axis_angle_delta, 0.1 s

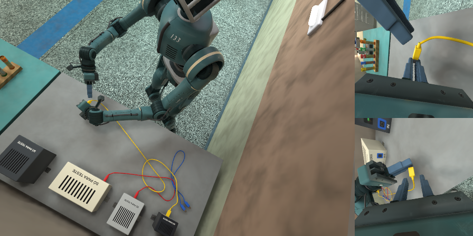R 534 -30 108, 35 58 -73, -6 -77 -64, 31. L 586 8 75, 18 -70 -69, -33 62 -71, 7. Base. Camera 528 556 1091, -33 -24 -91, -85 49 18

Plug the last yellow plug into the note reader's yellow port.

right position: 0.3 0.4 -0.3
left position: 0.0 0.0 0.0; gripper: 0.0
base: 0.0 0.0 0.0
